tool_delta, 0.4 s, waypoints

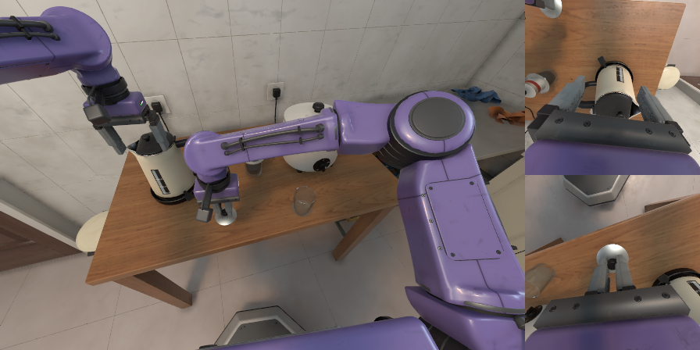R -102 434 261, 0 100 0, -99 0 -12, 16. L -296 288 358, 0 100 0, -99 0 -12, 94. Base. Camera 1316, 0 74 67, 100 0 0

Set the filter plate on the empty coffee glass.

R500499393500500500493 L500500394
